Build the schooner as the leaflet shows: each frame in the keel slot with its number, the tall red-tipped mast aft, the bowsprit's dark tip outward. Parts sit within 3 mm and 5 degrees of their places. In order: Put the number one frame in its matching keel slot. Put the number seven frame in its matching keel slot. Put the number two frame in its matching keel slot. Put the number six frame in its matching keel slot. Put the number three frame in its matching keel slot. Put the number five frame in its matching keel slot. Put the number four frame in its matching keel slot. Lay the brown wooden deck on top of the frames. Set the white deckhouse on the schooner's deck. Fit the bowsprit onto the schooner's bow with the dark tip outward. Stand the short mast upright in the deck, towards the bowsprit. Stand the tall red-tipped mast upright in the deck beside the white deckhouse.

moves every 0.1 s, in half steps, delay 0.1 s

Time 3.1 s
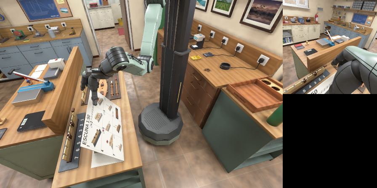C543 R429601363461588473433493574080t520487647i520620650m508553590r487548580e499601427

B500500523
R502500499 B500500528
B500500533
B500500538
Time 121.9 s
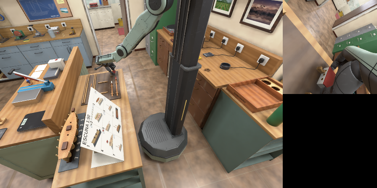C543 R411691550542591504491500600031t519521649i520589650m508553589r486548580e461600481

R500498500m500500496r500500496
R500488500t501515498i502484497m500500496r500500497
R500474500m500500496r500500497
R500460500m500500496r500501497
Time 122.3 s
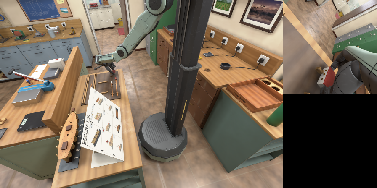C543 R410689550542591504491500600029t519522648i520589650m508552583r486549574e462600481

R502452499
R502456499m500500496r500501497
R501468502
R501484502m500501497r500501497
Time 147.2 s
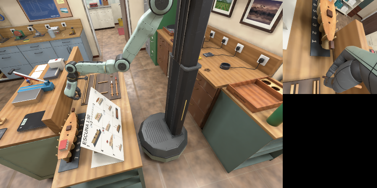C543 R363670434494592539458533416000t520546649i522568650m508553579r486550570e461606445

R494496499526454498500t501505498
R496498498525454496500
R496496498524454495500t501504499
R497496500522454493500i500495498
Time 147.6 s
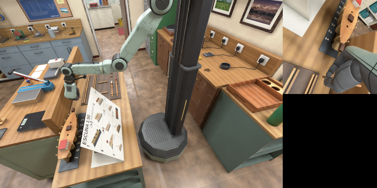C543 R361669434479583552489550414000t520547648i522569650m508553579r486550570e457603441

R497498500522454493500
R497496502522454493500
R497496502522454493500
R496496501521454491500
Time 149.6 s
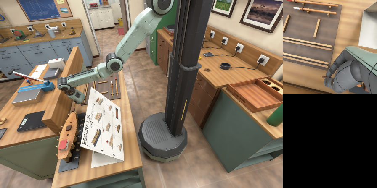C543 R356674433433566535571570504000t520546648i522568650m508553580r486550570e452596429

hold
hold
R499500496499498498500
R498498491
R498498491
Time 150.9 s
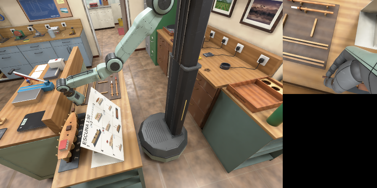C543 R357674428433566534572570504000t520546648i522568650m508553580r486550570e452596427

R502498489
R503498488
R502500489
R502500489
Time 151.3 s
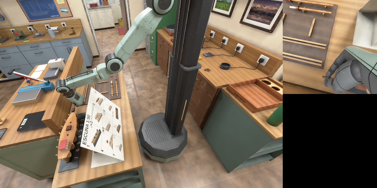C543 R357674426433566534572570504000t520546648i522568650m508553580r486550570e452595426

R502500489
R503500490
R502500493
hold
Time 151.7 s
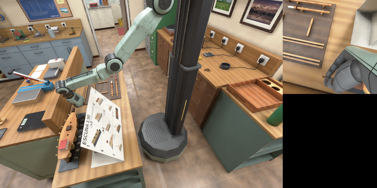C543 R358674424433566534571570504000t520546648i522568650m508553580r486550570e452595425

R500500497498498501500
hold
Rt500504499i500495498
Rt500502500i500497499
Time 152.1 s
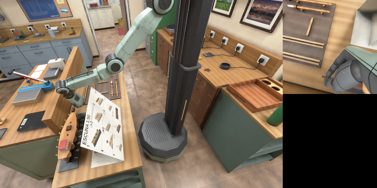C543 R358674424433566533571570504000t521546648i522568650m508553580r486550570e452596425

R500500497t500501500i500499500
Rt500500499i500501500
Rt500500499i500501500
Rt500499500i500501500
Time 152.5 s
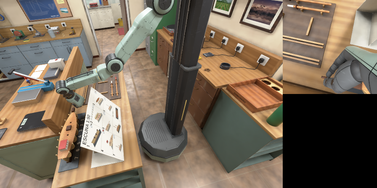C543 R358674423433566533571570504000t521545648i522569650m508553580r486550570e452596425

R500500503t500499500i500502500
Rt500496500i500504500
Rt500495500m500500502r500499502
Rr500499505
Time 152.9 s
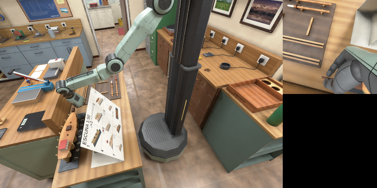C543 R358674423433566533571570504001t520543648i522572650m508553580r486550570e452596425

Rt499497500i499501500m500500503r500499507
R506494498r500499506
R515484494m500500503
R522472489r500500502
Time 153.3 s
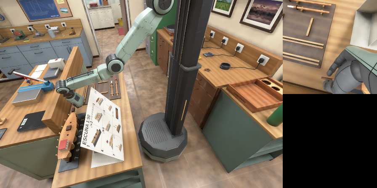C543 R359673423433566533571570504005t520539648i521574650m508553583r487548578e453596425

R523460487m500500503
R520454493499504498500m500500503
R515458506496514498500
R515472519492526496500m499500503
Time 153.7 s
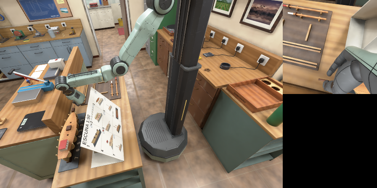C543 R363664421434567534572570502005t520539648i521574650m508553587r486548579e459601425

R519488528486536495500
R524498535482544493500m500500502
R527502539481550492500
R527502539480550493500
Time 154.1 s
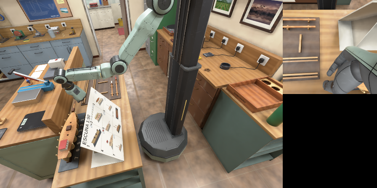C543 R369662428448574543571565473005t520539648i521574650m508553590r486548579e457601429

R527502539480550493500
R529502541481550492500
R527502542481550492500
R527504542480550493500
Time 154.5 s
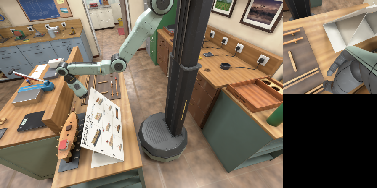C543 R376663437470583547557555439005t520539648i521574650m508553590r486548579e456602437

R527502542480550493500
R528502544480550493500
R528504544481550492500
R528504544481550492500
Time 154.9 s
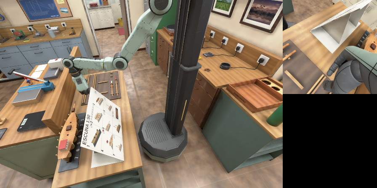C543 R383664446493591541531541414005t520539648i521574650m508553590r486548579e458604447

R528504544481550495500
R529504545481550495500
R529504545480550493500
R529504545480550493500
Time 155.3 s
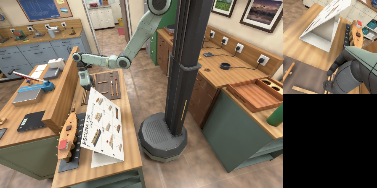C543 R390665456511596526497527404005t520539648i521574650m508553590r486548579e464608456

R531504547481550492500
R532504546481550492500
R532506546482550493500
R532506546481550495500
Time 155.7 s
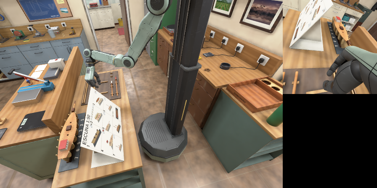C543 R397666465522597505461513409005t520539648i521574650m508553590r486548579e472612464

R532506546480548493500
R533506547481548492500
R533506547482550493500
R535506546481550495500
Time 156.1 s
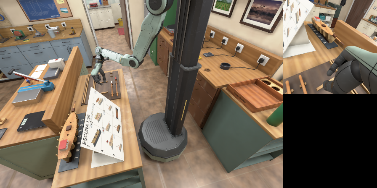C543 R405667474525595481430504429005t520539648i521574650m508553590r486548579e482616469

R537506545480550493500
R535508543481548492500
R534512542482548493500
R532524536484542495500
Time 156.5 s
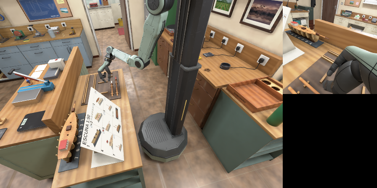C543 R412668483518589458409500460005t520539648i521574650m508553590r486548579e493620470

R526546521489532496500
R516556508492520496500
R507550500
R502534499502502499500
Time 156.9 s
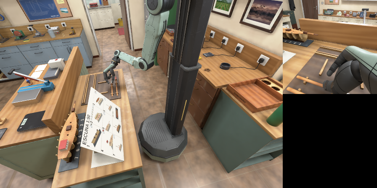C543 R416677487510584447402500480005t520539648i521574650m508553590r486548579e501622468

R500516497
hold
hold
hold
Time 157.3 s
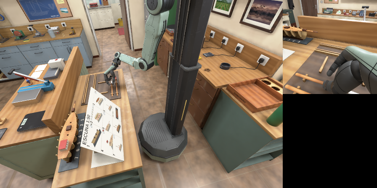C543 R417680486511585448402500481005t520539648i521574650m508553590r486548579e501622468

R499514496t500496500i500504500
R501526492
R502532489
R503534490
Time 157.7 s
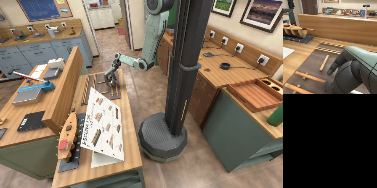C543 R417684485511585448402500480010t519535648i521577650m508553590r486548579e501622468

R501532492
R502526493
R500516497
hold
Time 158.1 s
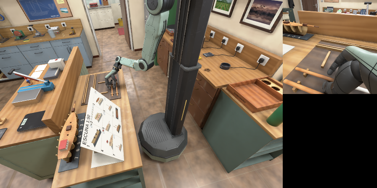C543 R417690484511585448402500480011t519535648i521577650m508553590r486548579e501622467

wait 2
Rt500500501i500499500
Rt500504500i500495500
hold
Rt500505500i500495500
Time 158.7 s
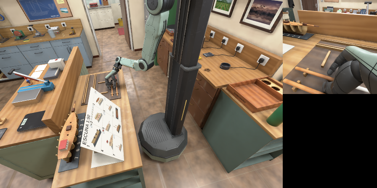C543 R417691484511585448402500480009t519536649i521576650m508553590r486548579e501622467

Ri501495500
Rt500503500i501495500
Rt500504500i501495500
Rt500504500i499500500
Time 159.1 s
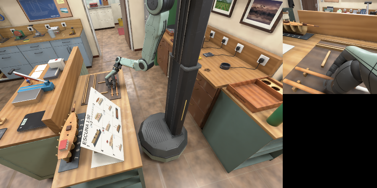C543 R417691484511585448402500480001t520541649i522570650m508553590r486548579e501622467

R502500499t500504500i500501499
Rt500502499i501495498
Rt501507498i502488497m500500497r500500498
Rt501512496i502483495m500499496r500500496
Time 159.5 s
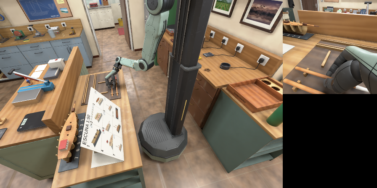C543 R417691483511585448402500480000t520544649i522570650m508553590r486548579e501622467

R500498500t501513495i503482494m500500496
R500486500t501514495m500500496r500500497
R502472499m500500496r500500497
R502460499m500500496r500500497
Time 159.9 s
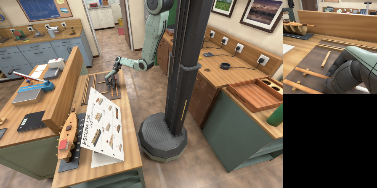C543 R417690484510585448402500481000t520544648i522567650m508553585r487549575e501622467

R500454500t503514495m500500496r500501497
R498456501m500500496r500501497
R500466500
R500482500i502485495m500501497r500501497
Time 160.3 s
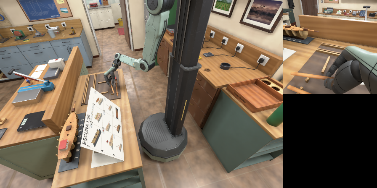C543 R417680483510585449402500481000t519544648i523567650m508553579r486549571e503623466

hold
hold
Ri502485494m500501499r500502499
R499498498500498503500
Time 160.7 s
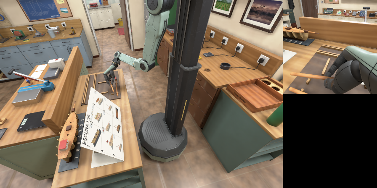C543 R417678483511585448402500480000t519544648i522567651m508554577r486550568e503623466

R495492486502496506500
R488484471504492512500
R481472452507484520500
R473462435511478527500
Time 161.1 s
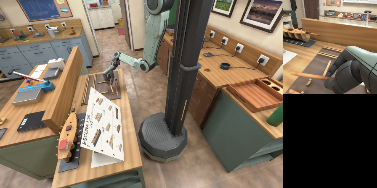C543 R416676481508586450403496477000t519544648i522566650m508555576r486552568e504624464

R466454418514472535500
R463448408513468540500
R460444405513466540500
R462446403514468542500
